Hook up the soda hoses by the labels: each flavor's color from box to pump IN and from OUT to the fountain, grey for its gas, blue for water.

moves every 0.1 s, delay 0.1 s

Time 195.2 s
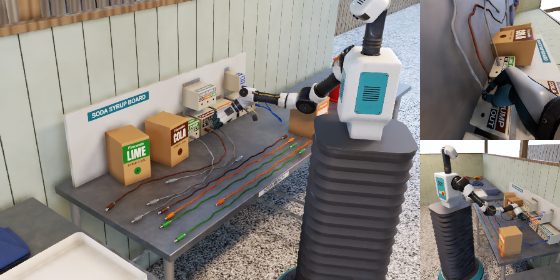C525 R509738793449575542436500423000t520536626i517553625m506544567r490541560l479540554e611684751

R492497507
hold
hold
R498498502m500500501r500500501l500500501
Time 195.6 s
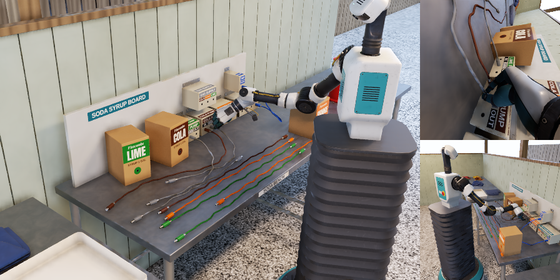C525 R509738793449576541436500423000t520536626i517553625m506544567r490541560l479540554e611684751

R502499498t496507497i500498498m500499502r500500502
R502499497t496498499i499505500m500499505r500499503l501499502
R501498497t497492499i498509500m500500502r500498504l501498503
R502494496t498491500i498510500m500500502
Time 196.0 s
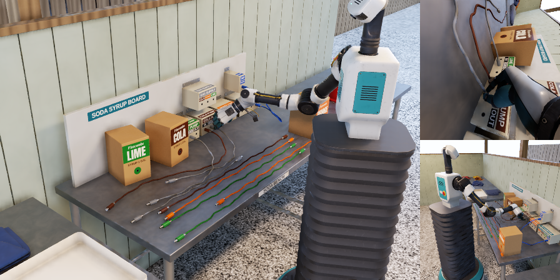C525 R509738793449575543436500423001t516535624i516558625m506543571r491540563l479539556e615686751

R504488495t499492500i499509500m500500502r500500502l500500502
R508483493t500497500i500503500m500500502r500501501
R512480491m500500502r500501501l500501501
R520479489500504500500t500501500r499500501
